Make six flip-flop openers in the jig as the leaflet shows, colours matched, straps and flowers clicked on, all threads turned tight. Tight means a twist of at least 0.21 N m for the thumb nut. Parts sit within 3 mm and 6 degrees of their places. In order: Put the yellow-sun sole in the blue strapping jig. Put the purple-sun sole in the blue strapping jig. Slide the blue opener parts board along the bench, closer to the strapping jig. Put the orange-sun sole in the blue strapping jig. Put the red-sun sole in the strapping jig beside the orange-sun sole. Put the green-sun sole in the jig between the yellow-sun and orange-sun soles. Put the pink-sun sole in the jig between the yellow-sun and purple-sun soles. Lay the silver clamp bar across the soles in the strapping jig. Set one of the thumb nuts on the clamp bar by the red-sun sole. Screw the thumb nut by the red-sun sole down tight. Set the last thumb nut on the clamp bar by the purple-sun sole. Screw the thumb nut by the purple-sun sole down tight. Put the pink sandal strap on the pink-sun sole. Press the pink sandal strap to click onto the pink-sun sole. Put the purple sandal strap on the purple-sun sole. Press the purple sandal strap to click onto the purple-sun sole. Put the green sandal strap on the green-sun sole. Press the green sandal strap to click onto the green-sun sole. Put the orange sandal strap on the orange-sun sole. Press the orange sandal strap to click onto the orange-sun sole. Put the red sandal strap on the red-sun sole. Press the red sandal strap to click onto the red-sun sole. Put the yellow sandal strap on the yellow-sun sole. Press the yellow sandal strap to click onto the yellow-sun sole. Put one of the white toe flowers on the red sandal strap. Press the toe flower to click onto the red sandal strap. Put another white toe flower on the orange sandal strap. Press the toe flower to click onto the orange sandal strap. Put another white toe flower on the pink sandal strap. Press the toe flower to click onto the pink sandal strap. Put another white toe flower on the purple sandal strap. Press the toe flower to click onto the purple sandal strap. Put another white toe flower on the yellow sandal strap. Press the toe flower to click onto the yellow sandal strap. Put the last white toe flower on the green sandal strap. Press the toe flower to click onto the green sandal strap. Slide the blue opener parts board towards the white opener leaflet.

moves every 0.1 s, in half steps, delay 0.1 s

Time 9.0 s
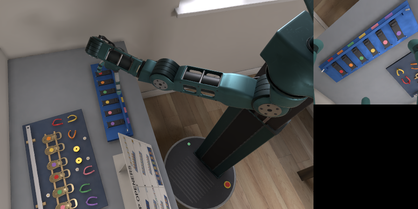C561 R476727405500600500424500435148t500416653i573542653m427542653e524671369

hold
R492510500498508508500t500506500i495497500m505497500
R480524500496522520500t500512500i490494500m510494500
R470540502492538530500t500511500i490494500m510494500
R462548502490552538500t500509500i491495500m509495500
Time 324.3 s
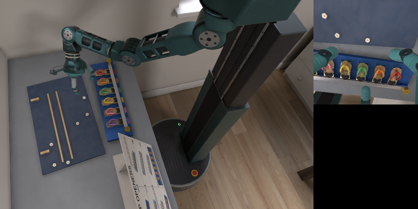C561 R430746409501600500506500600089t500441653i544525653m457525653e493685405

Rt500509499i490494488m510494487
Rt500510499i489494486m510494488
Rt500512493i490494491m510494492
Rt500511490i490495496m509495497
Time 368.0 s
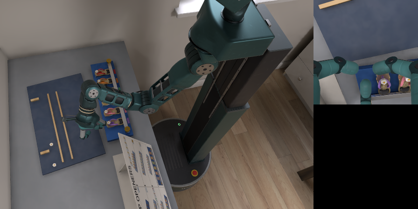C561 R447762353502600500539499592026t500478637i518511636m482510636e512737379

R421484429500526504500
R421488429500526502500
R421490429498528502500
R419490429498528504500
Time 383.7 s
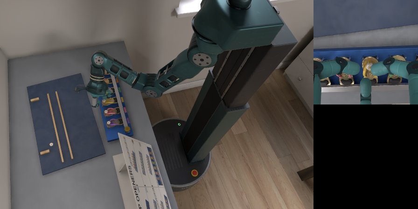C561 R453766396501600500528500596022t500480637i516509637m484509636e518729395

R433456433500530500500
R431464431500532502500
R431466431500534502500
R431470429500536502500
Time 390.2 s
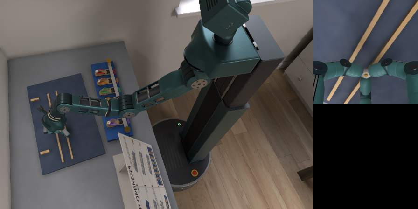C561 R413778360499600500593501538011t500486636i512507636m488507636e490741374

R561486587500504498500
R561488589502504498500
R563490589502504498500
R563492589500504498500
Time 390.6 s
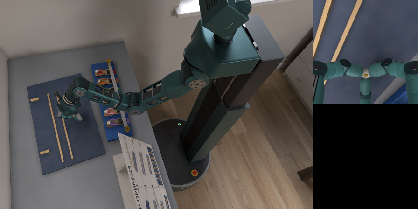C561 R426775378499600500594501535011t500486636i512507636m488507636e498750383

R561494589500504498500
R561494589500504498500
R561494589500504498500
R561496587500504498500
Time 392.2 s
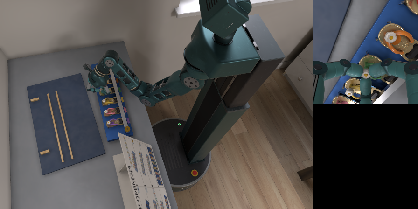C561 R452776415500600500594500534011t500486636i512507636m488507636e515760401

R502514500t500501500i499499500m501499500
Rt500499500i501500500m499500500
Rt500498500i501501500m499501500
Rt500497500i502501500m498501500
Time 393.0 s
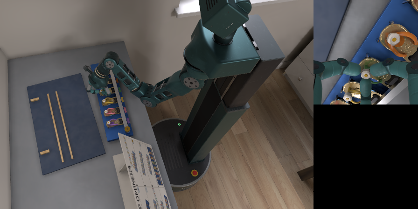C561 R452778415500600500594500534018t500482636i515509636m485509635e517761401

hold
Ri502501500
hold
hold
Ri499500500
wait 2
R502488500i499499500
R504476502t500502500i498499500m501499501
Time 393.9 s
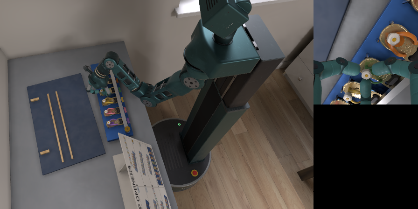C561 R452778415500600500594500534022t500481636i517510636m483510636e517761401

R502480502t500505500i496498500m504498500
R500492500
Rt500504501i496498501m505497500
Rt500504500i496498500m504498500
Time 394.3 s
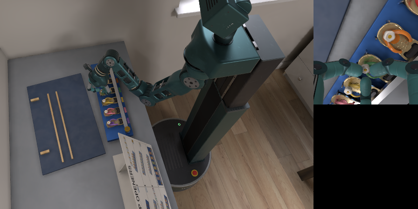C561 R453775415500600500594500534014t500486636i514508636m486508636e515760401

Rt500504500i496498500m504498500
Rt500505500i496497500m504497500
Rt500505500i496498500m504497500
Rt500505500i496498500m504497500
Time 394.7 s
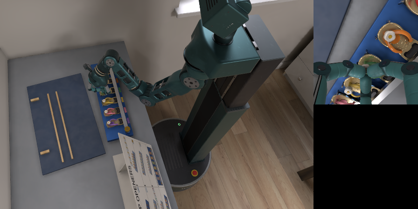C561 R453775415500600500594500534003t500491637i509505637m491505637e515760401

Ri496497500m505497500
Rt500502498i498499498m502499498
R500502500t500504497i496498497m504497496
R500506500
R500514500m505497497
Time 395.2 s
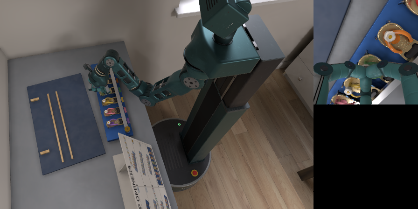C561 R453775415500600500594500534000t500493637i507504637m492504637e515760401

R500518500i496498498
R502524500t500509494i490494492m512493491
R500530500t500514490i483490485m518490485
Rt500516488i481489482m520488482
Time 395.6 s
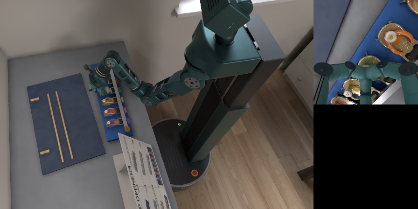C561 R453776415499600500594501535000t500494635i507504635m493504635e516760401

Ri481489483
hold
hold
R502510500t500512491i483490486m517490486
R498496498t500502497i494497494m506496494
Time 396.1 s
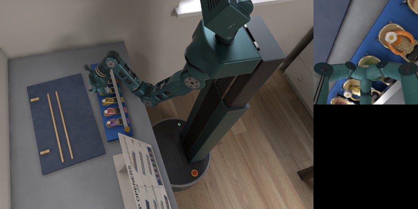C561 R452776415498600501594501535000t500495635i506504635m494504635e516760401

R482488484500494498500t500489501i507504500m493504500
R466480468500484500500t500485502i512507501m488507501
R449480449500470502500t500487503
R435486437500458502500t500493501
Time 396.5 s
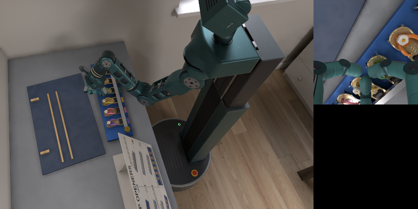C561 R448773411500600500591500542016t500483637i514508635m486508635e513758401

R427494433500450504500
R427498433500448504500
R429500433500446504500
R429502431500446504500
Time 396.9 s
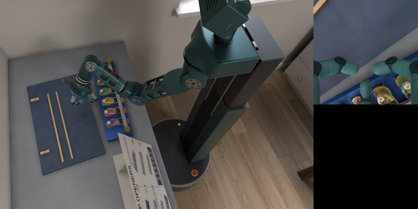C561 R433772397498600500570501571025t500479637i518511636m482510636e502752397

R429506431498446506500
R429510433498444506500
R429516437500446506500
R433520439500450504500
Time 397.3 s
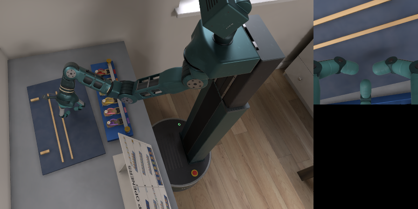C561 R418774383495600499536503593026t500479637i518511636m482510636e490741393

R449526453500464504500
R466528470500478504500
R484522486500490502500
hold
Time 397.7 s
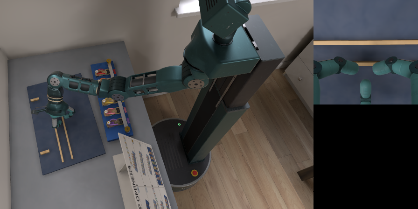C561 R408779374494600498514503599026t500479637i518511636m482510636e480727389

hold
hold
R500518500498500502500
R498534500
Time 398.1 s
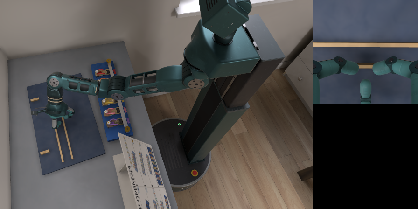C561 R408780374494600498513503599026t500479637i518511636m482510636e479726389

R500540500
R498530502t500504499i498499500m502499500
R502520502t500506499i496498500m504497500
Rt500506500
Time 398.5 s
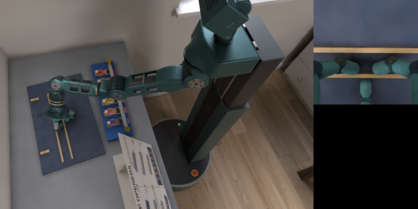C561 R408787374494600497513504599023t500481636i518510636m483510636e479726389

Rt500504500i496498500m504498500
R500504500t500504500i496498500m504498500
Rt500504500i496498500m504498500
R502502500t500504500i496498500m504498501
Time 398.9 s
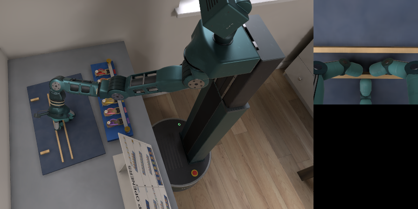C561 R408787374493600497513504599013t500486637i513508636m487508636e480726389

Rt500502498i497498497m503498498
Rt500507494i490494492m510494492
R502504498500500500500t500512489i484491485m516491485
R504502482t500512490i484490485m517490485
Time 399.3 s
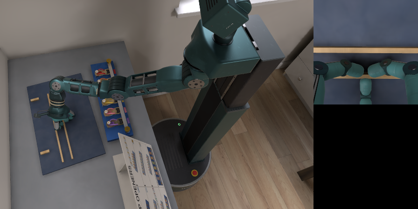C561 R408787374493600497513504599010t500488636i511506636m487507636e480727389

R508502464
R513502448i486492487
R511502444t500508493
R509502444t500508494i488493489m519489486
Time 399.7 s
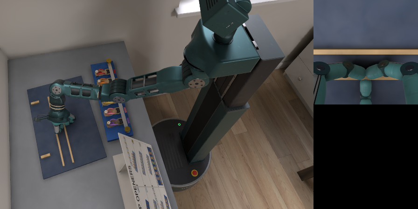C561 R409787368493600497514504599006t500491634i508505634m486508636e481729386

R509502444t500507494m518489486
R509502444
R509502444
R509502444i489494489m517490487
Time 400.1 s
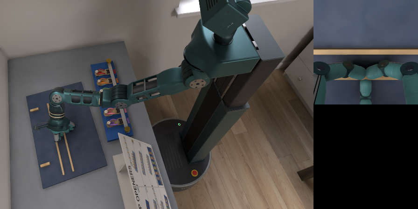C561 R411787358493600497513504599006t500491634i508505634m486508636e483731381

R509502444t500506495i489494490
R507502442
R507502444
R509502444
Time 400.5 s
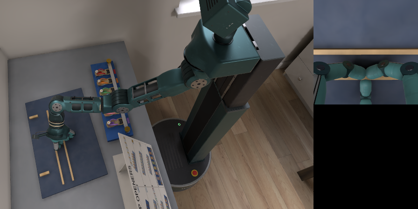C561 R412787347493600497513504599006t500491634i508505634m486508636e484732376

R509502444
R509502442
R509500444
R509500444
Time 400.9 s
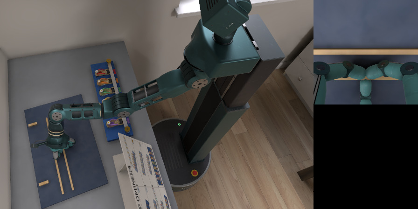C561 R414787337493600497513504599006t500491634i508505634m486508636e484732370

R509500444
R509500444
R509500444
R509500444
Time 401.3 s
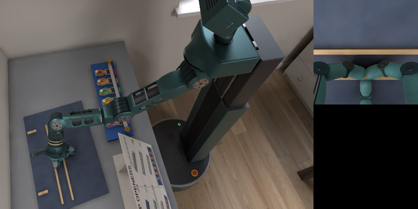C561 R415787327493600497513504599006t500491634i508505634m486508636e485731365

R509500444
R509500448
R507500456
R504500470
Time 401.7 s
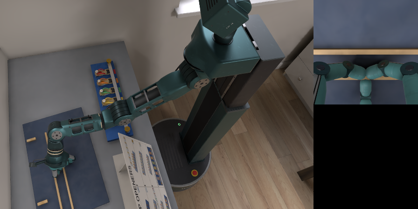C561 R417787318493600497513503599006t500491634i508505634m486508636e485728360

hold
hold
R500500496t500505496i492495493m513492491
R500498500t500502499i497498498m505497498
Rt500499500i501500500m500500501
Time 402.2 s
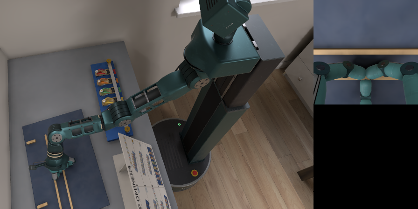C561 R417787316493600497513504599006t500491634i508505634m486508636e485727358

R500494500t500498500i501501500m499501500
R500472500t500497500i502501500m498501500
R502446502t500500499i500500499m500500499
R510422504t500496501i504502501m498501500
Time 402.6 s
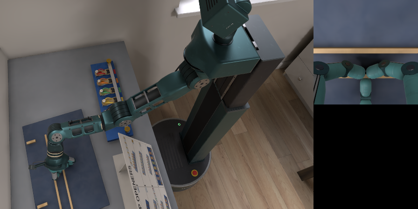C561 R417785316493600497513504599009t500489634i509505635m485509636e485728358

R522412506t500490502i510505501m493504500
R532406510t500484503i514508502m488507500
R540406512t500482504i517510504m485509508
R536422512t500484508i517510511m484509515
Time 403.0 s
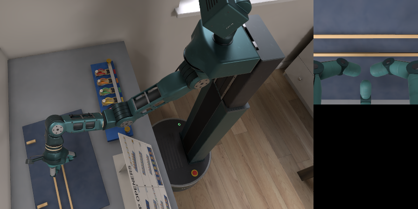C561 R421767317492600497513504599026t500480636i517510635m479512636e487731359

R528444508t500483515i514508515m487507513
R514470504t500483512i512507510m485509508
Rt500483507i516509506m484509503
Rt500481503i517510503m483510502
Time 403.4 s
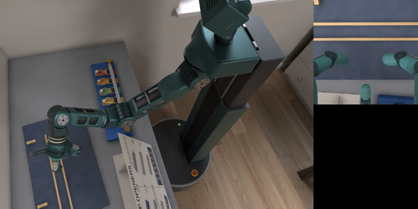C561 R427755319493600497513504599070t500457650i536521650m460523651e487731359

R500500500t500480501i519511502m484509501
Rt500481500i517510501m484509500
Rt500481499i516509499m484509499
Rt500485500i515509499m488507499
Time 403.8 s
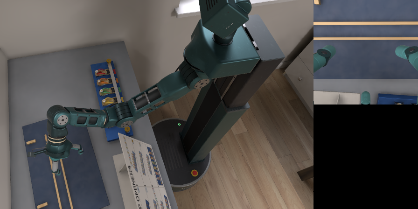C561 R427755319493600497513504599119t500433653i558533653m439535653e487731359

hold
Rt500494500
Rt500496499
Rt500498499
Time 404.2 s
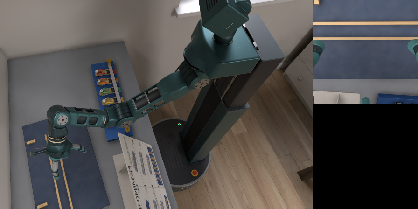C561 R427755319493600497513504599148t500417653i573542652m427542652e487731359

hold
hold
hold
hold
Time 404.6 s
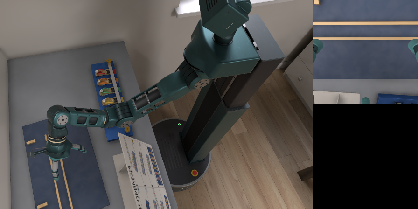C561 R427755319493600497513504599148t500415652i573542652m427542652e487731359

hold
hold
hold
hold
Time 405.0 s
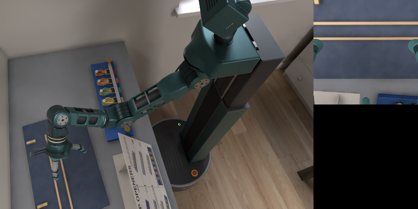C561 R427755319493600497513504599148t500415652i573542652m427542652e487731359

hold
hold
hold
hold
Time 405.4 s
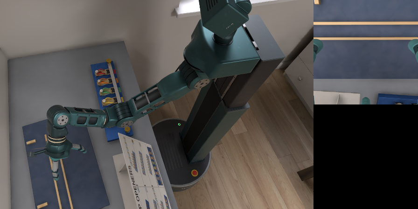C561 R427755319493600497513504599148t500415652i573542652m427542652e487731359

done
